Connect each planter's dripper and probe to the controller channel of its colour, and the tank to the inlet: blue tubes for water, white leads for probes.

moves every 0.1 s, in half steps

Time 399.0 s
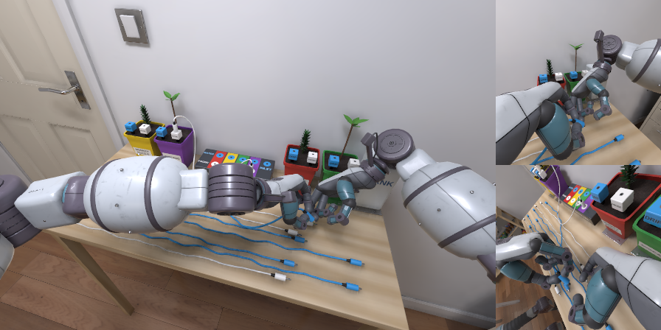C540 R552617336459547422452561562019t524531633i525585635m509555593e623594255 L541613336554583484462507408000t524454633i527426635m509444578e387588317

R511472481536500482500t497489507i498511506 L496462546522534518500t502485492i503514492
R513470477544498481500i498508507 L496456554526538520500t502483491i503517491
R513470477544498481500e545470444 L496454556529540521500t503481489i503519489
R513474477544500481500 L496456556529540521500t503479488i504521488
R511472479544500481500 L496456556529540521500t504478487i505522487
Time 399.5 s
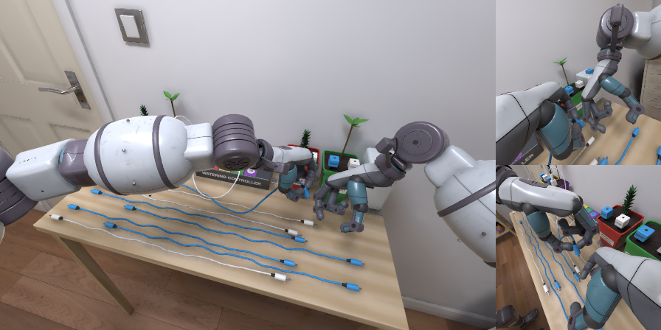C540 R556612331470577444460543581035t521520640i523597642m509555593e633587243 L540603350534593490433517428000t524454633i528426635m509444578e389573319

R512474476544498481500 L495458555526538520500
R512472476544498481500t502500500 L496458554529538521500t503477487e530458509
R512474476544498481500 L495458555529540521500e529458508
R512476476544500481500 L495458555529540521500
R512476476542500482500 L495460555527538522500
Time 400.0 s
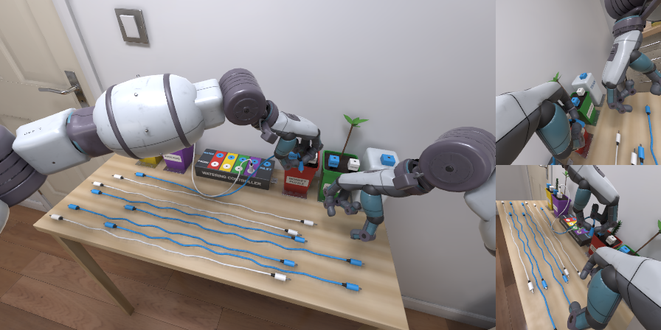C540 R559606327486597478464515592035t523520640i523597642m509555593e642583227 L538593364516599505410516460000t524453633i527426635m509444578e397563322

R510478474541498481500 L496462556527538522500
R510478474542498480500e526486432 L500474566528538519500
R512480476544498481500e525486428 L504494580525534519500
R511482479539498485500 L507514581518524514500
R509488483530498487500 L512528567511512507500
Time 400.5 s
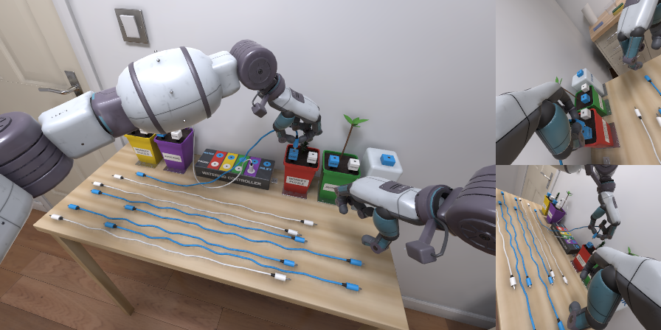C540 R563600322502599515463487592035t523520640i523597642m509555593e648581211 L537588383504597523401506491000t524453633i527426635m509444578e409560324

R504492489518500491500 L510530545
R499496496509500495500
L501504504
hold
hold
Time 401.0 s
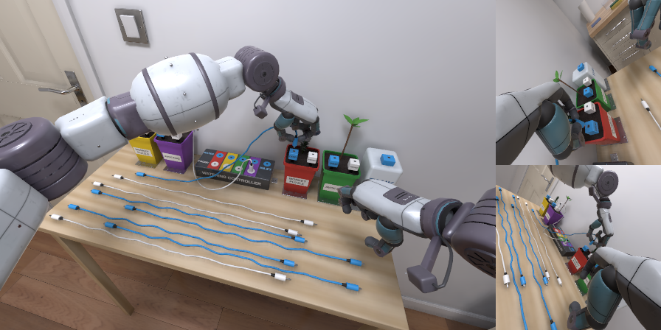C540 R564599321507597524462480591035t523520640i523597642m509555593e649581207 L539592389504597524400506492000t524453633i527426635m509444578e413562325

L500500500
hold
R500500500
L502498499
hold
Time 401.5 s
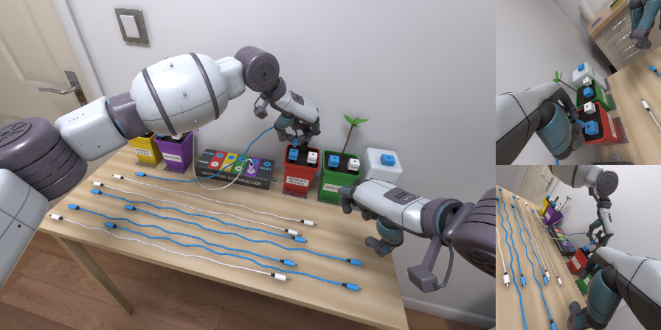C540 R564599322507597524462480591035t523520640i523597642m509555593e649581207 L539592389504597525400506492000t524453633i527426635m509444578e413562325

hold
hold
L500508500503500500500e497496500
L500516497e494500499
L500518497504500499500e492504499
L499518498
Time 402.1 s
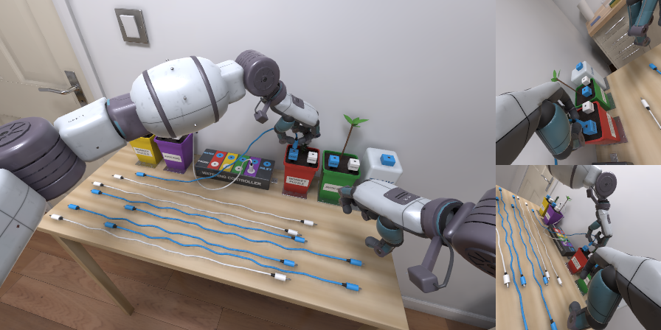C540 R564599321507597524462480591035t523520640i523597642m509555593e649580207 L539595388504596526400506492000t524453633i527426635m509444578e412562325

L500516500
L500520500
L501524502
L500528503
L500532503
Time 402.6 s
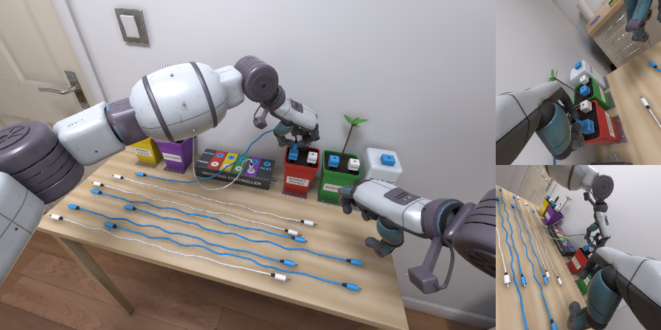C540 R563599321507597524462480591035t523520640i523597642m509555593e649580207 L539596388504596527401507493000t523453633i527426635m509444578e411564325

L501538504
L501542504
L501546504
L501538504
hold
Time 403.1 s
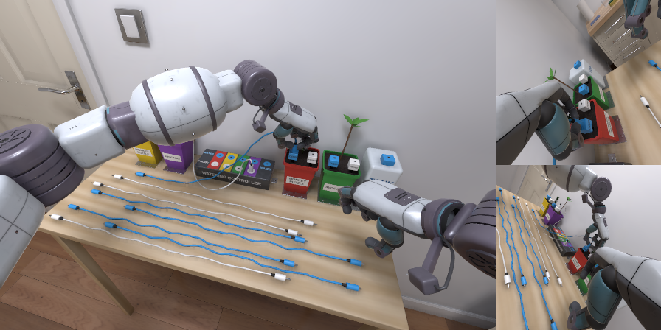C540 R563599321507597524462480590035t523520640i523597642m509555593e649580207 L539598388505596528401507492000t522453632i527426635m509444578e411565325

L501538504
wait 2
L500522503
L501506502
L501500502e500488500
L501496502
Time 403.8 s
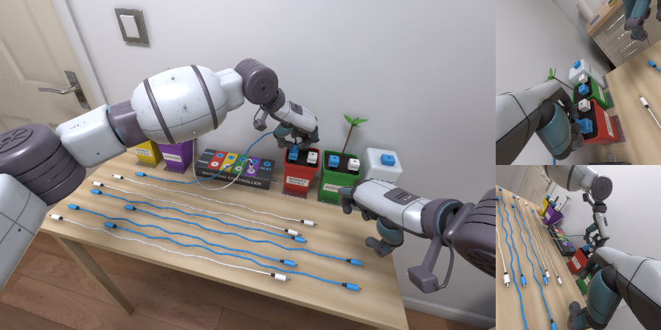C540 R564599322507597524462480591035t523520640i523597642m509555593e649580207 L539598388504596527400506493000t523453633i527426635m509444578e411565325

hold
hold
hold
hold
R485498507498500504500t501503494i501497494 Lt504480488i504520488m500501502
R468494515498500507500t501507493i502493493 Lt503491494i502510494m500501506
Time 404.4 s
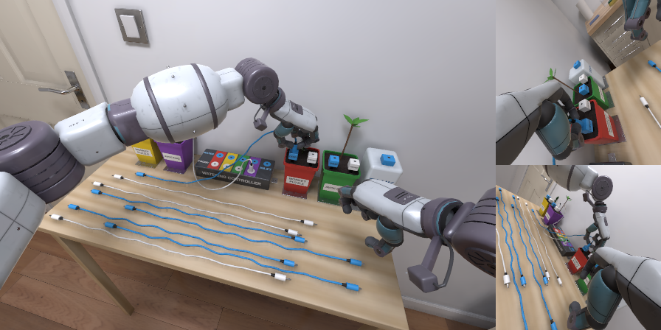C540 R563599322506597523463480591034t524521639i523596641m509555593e649581208 L539598388504596527400506493000t523454633i527426635m509444578e411564325

R447492523496500511500t501510494i502491494 Lt501505500i500499499m500501510
R437490526494500512500t500510498i501490498 L499494498t501510501i499494500m500499510
R434488529494498512500i501495500e477504568 L495474484t501510501i499493500m499499509
R432486530495498514500t500504500i501495500e476502564 L487448464i499494500m499500510
R432486527495498514500t500501500 L480424439t500502500i499498500m499501509
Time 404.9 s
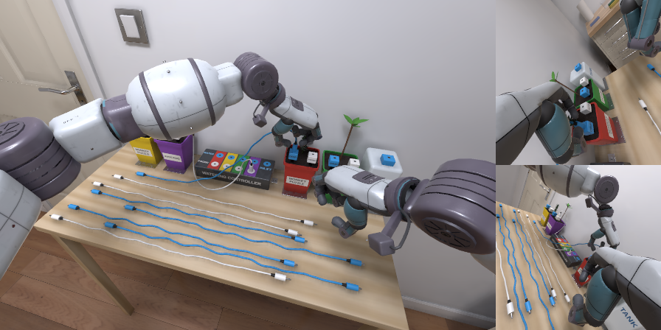C540 R547596328495598519464481591017t524533633i526584635m509555593e644582224 L538593385504596527400506493011t525464634i526420635m508445592e409561324

R431488526494500515500i500497500 L467414425497496500500m500501502
R431488526495500514500t500501500 L432440442494486499500i500502500
R432488530495500514500t500500499i500498499 L395472473493476498500e401480471
R431490531494498512500t501504498i501495498m500500497e468504560 L371508504492468496500i500501500m500500498e388498463
R431490531494498512500t500499500i500500501m500499500 L368520519492464496500e390508459
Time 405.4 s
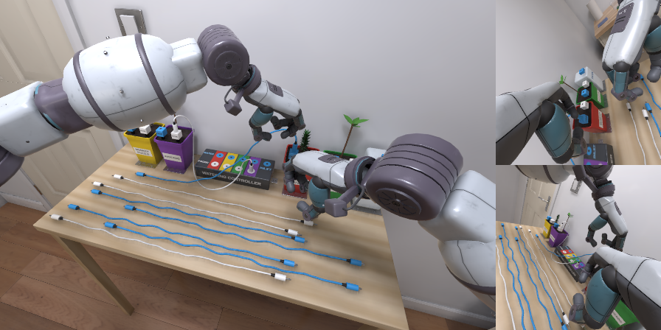C540 R529593335483598514465481592013t524534633i526580634m509555592e635585240 L519581374502597525403507478010t524464633i526420635m508446594e389555318

R432488527495500514500t500501501i500502501m500500501 L369528524489464496500e398514457
R434490526494500515500 L369530524490464497500
R432488527495500514500 L369528524490464497500
R432488530495498514500 L370526525492464496500e416518451
R431490528495500514500 L370526525492464496500e418514447
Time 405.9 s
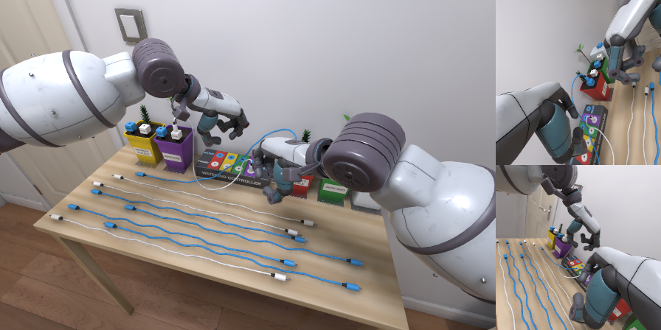C540 R512590342472596509467482593013t524535634i526582635m509555593e625586254 L485588380499599517415508448010t524464633i526420635m508446593e364559306

R434490529495500514500 L369528524493466498500e425508447
R432488527495500514500 L369528524493466498500e430512446
R432488527495498514500 L370528525493464498500e434510445
R432490527495498514500 L369530524490464497500
R432490527495500514500 L369528524490464497500
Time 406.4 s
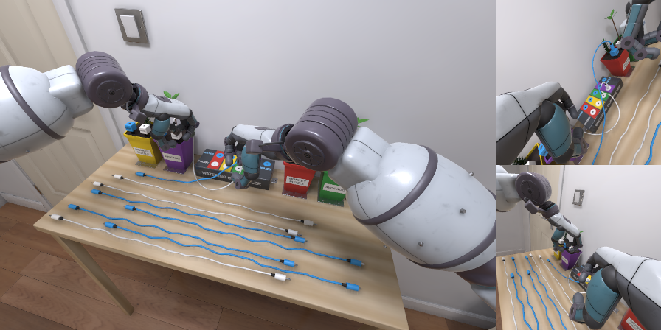C540 R494587349461592504468483593013t524535634i526582635m509555593e614588266 L452595386498600510435506424010t524464633i526420635m508446593e347562292

R432490527494500515500e452508540 L367528525493464498500
R431490528494500515500e454504538 L370528525493464498500
R432488530495500514500 L370530525493464498500
R432490527495500514500 L374538524493466498500e464508457
R432488527497500515500 L393560525494470499500e472510464
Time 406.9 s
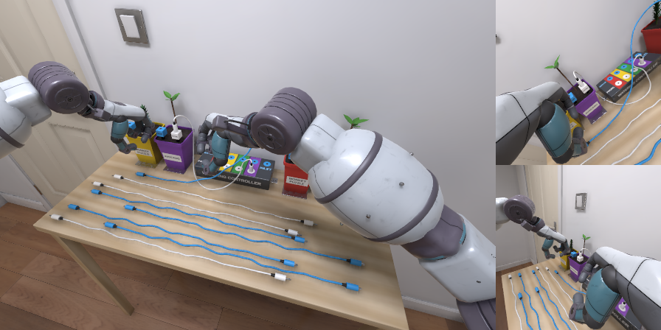C540 R476584356450587499470484594013t524535634i526582635m509555593e601590277 L419603392499600502462502407010t524464633i526420635m508446593e335566280

R434490526495500514500 L419582523496478498500e483516478
R446490525497500512500 L458586518497488500500
R461498518497500510500 L486574511
R480498510499500506500 L502540506
L504514502
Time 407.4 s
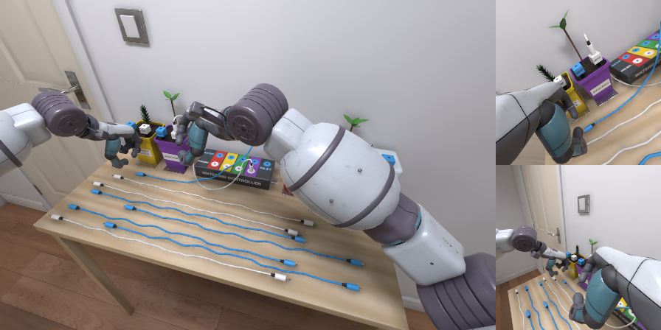C540 R463582361442582496470484594013t524535634i526582635m509555593e591592282 L408621396500600499472499404010t524464633i526420635m508446593e333570278

hold
hold
hold
L498514501510508503500
L498528504520516502500
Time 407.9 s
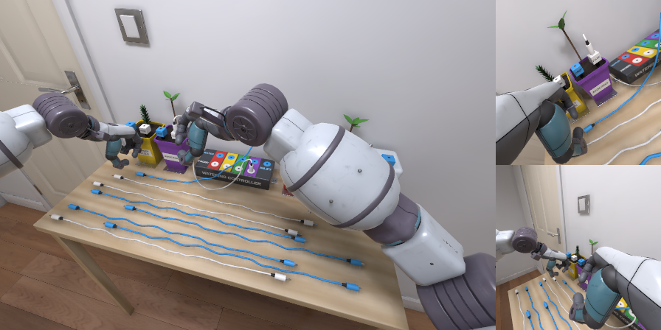C540 R463582361442582496471484594013t524535634i526582635m509555593e591592282 L408621396499600502471502404010t524464633i526420635m508446593e333570277

L495538504524520504500
L494538505524522504500
L495542506524522504500
L496550511522520503500
L498558517514512502500
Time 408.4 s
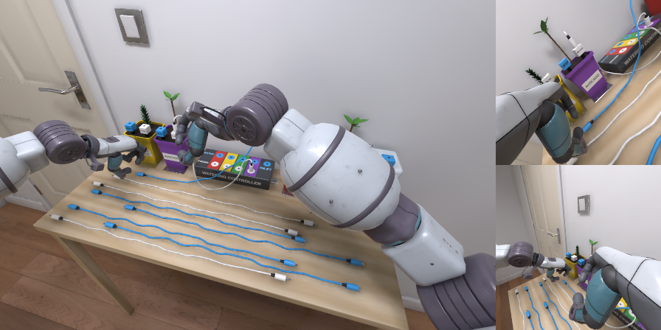C540 R464582361442582496471484594013t524535634i526582635m509555593e591592282 L407631398497597522453519413010t524464633i526420635m508446593e329574271

L499560521507506499500e507512509
L502548519e510508513
L501530512e506504508
L501512504e502504503
Le500502500
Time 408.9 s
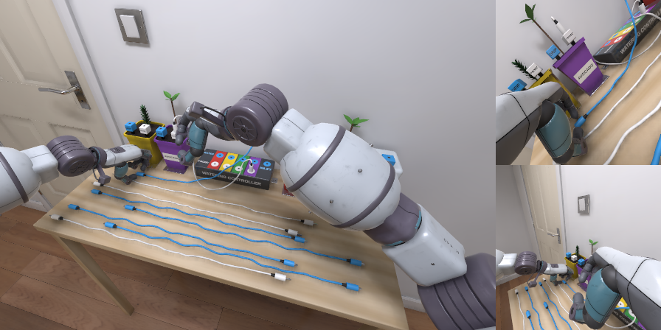C540 R464582361442582496471484594013t524535634i526582635m509555593e591592282 L407641402498597525451521415010t524463633i526420635m508446593e331576274

hold
hold
R491500505 Lt500499500i500502500
R481502508500498500500 Lt500496500i501505500
R469504509
R463504511500496500500 Li501505500
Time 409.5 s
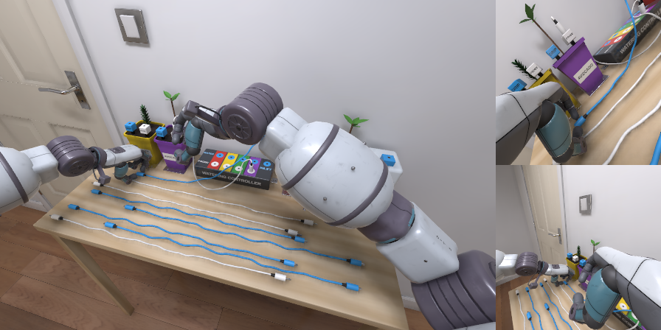C540 R460582362442582495470484594013t524535634i526582635m509555593e588592284 L407641402498597525451521415006t524461633i527424635m508446593e331576274

R459504512 Lt500497500i500505500
R460504514500498500500 Li500505500
R460504514500498500500 Lt500497500i500505500
R463502514500496500500 Lt500501500i500501500
R461504512e469492516 Lt501496498i501505497m500500499
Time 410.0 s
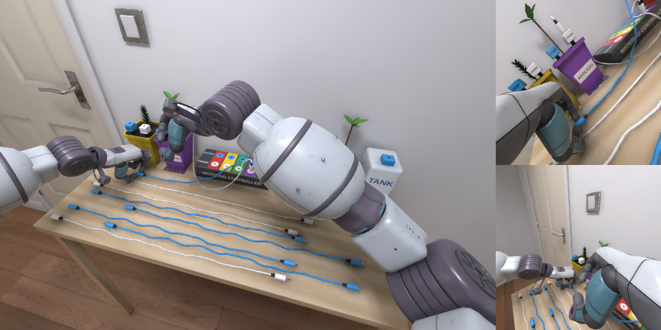C540 R450583365443582493467484593013t524535634i526582635m509555593e579591288 L407641402498597525451521415002t524459633i527429636m508446593e331576274

R460504514500498500500 L499500498t501495498i501506497m500500497
R459504512501498502500 L500472487497500500500t501494498m500500496
R461504512501498502500 L500444477493498498500t501494498i501505498m500500496
R462504509502496499500 L503430468479494489500t501493497i501506497m500500497
R463502511 L508438461460490481500t501492497i501507497m500500497
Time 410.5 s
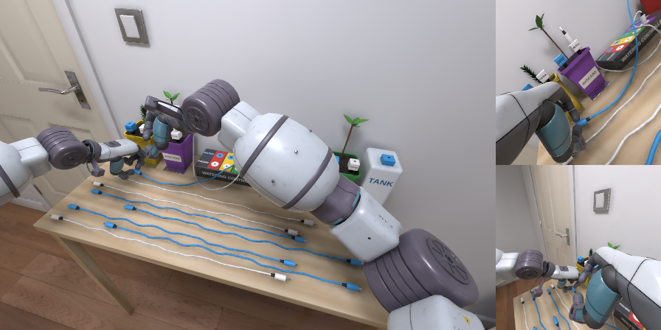C540 R440584368443582492464484592013t524535634i526582635m509555593e571590292 L407633398501598519453517413000t524459633i527430635m508446588e329574271

R459504512500498500500 L512454463448488475500e511480517
R461506515500498500500 L514468469445488475500e517484525
R461506512 L512476473445488475500t501491496i502508496m500500499e521488530
R461504512501498502500 L511476471446488473500t501489495i502510495m500500498
R462510509501498502500 L512478470446488473500
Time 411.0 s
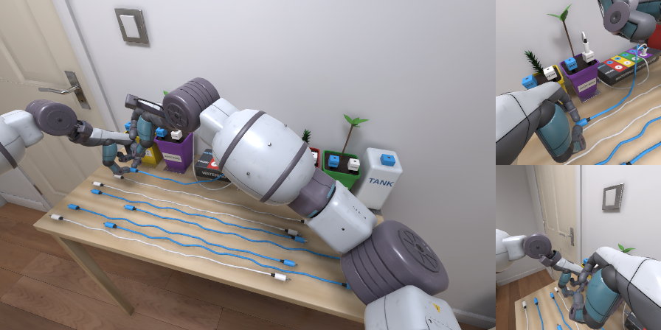C540 R430585371443582491462484591013t524535634i526582635m509555593e562589295 L411624388522595476463486408000t524458633i528431636m508446585e333571277

R465516510500498500500 L512478470446488473500
R471524508500498500500e478504504 L512482470445488475500t502488495i502511494m500500499
R476532508 L509482470446488476500
R484536505 L511484469446488476500t502487494i502512493m500499499
R487538503 L513484467448488475500
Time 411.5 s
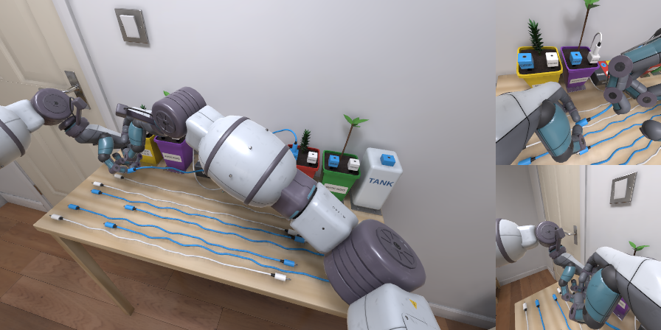C540 R423592373443582490461484591013t524535634i526582635m509555593e555592296 L415618378545568442466453419000t524458634i528431636m508445583e338572283

R491534502 L511488471453490476500t502486493i502513492m500500498e512506516
R491534502 L507490477461492480500
R494548505 L505494486476496488500t502485493i503514492
R495566509e497530492 Lt502484492i503515491m500500499
R495566509
